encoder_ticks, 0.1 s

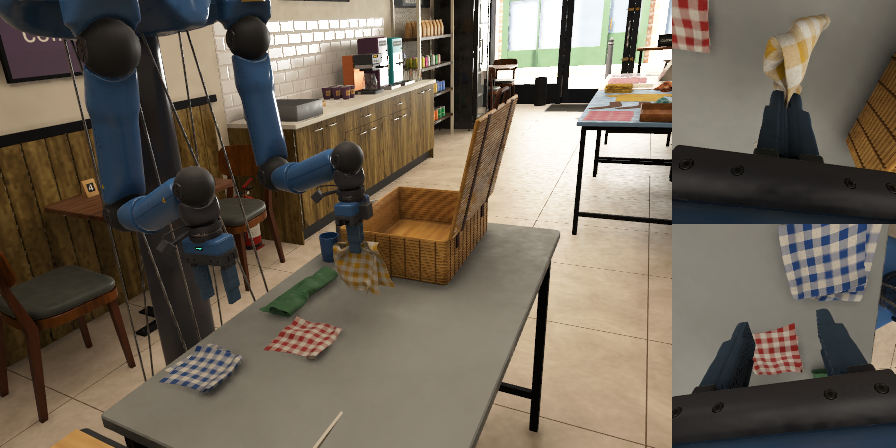R joints 12 -20 135 1 -110 -101, 311 -259 985, 9 0 -100, -100 0 -9, 61. L joints -19 2 109 0 -109 19, 432 95 961, 5 -1 -100, 0 100 -1, 4. Torso joints 797. Base. Camera 997 -924 1451, -49 80 -34, 87 49 -7
2181,1822,3581,2060,798,898,61,1831,2075,3293,2045,808,2267,4,797,0,0,2048

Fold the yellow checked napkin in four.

2181,1822,3581,2060,798,897,61,1834,2069,3312,2040,796,2257,3,797,0,0,2048
